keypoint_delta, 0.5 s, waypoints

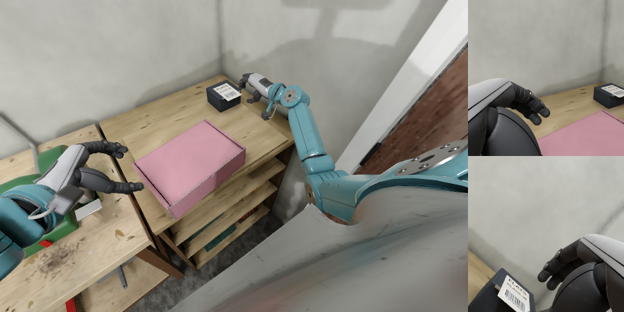R 44 426 642, -39 76 52, -47 -65 60, 40, tips 15 19 125, 21 74 125, 4 75 125. L -207 308 215, 45 75 48, 57 18 -81, 74, tips 16 -2 124, 21 -91 126, 4 -91 126. Base. Head -34 52. Camera 582, 0 78 62, 100 0 0

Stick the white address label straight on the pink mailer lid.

R498503504499497502503503497t500500500i500500500m501500500 L498502504503500496498500503t500500500i500500500m500500500 B530491502 E500500
